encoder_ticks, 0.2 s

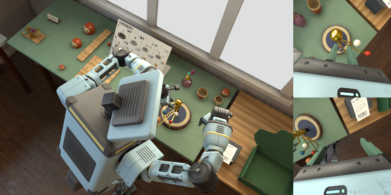R joints -2 133 31 106 127 -79 33, 447 -339 301, -1 0 -100, 0 -100 0, 110. L joints 111 14 -79 110 -109 83 49, 449 -66 216, 32 -33 -89, -72 -69 0, 28. Torso joints 436. Base. Camera -150 -503 1635, 32 35 -88, 76 -65 2
2020,3559,2400,3251,3490,1147,2424,110,3315,2209,1149,3302,809,2992,2609,28,436,0,0,2048

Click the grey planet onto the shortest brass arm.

2020,3559,2400,3250,3490,1148,2424,110,3312,2210,1147,3303,805,2990,2609,28,436,0,0,2048
